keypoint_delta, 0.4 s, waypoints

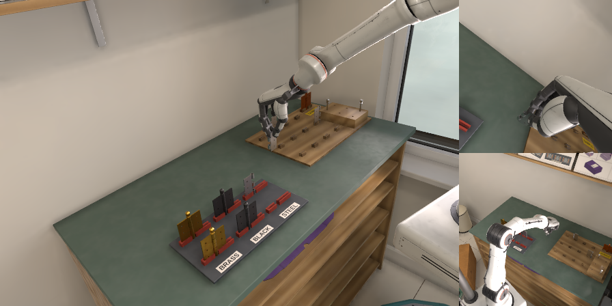R 93 533 1013, -5 100 7, -69 -8 71, 0, tips 22 55 176, 34 74 177, 9 75 177, -14 60 79, -31 59 72. Base. Camera 671, -6 51 86, 99 11 0

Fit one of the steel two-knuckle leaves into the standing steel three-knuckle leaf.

R462504412504501494497501501t502516494i498491496m499492496r500501499l501500500 B500500500
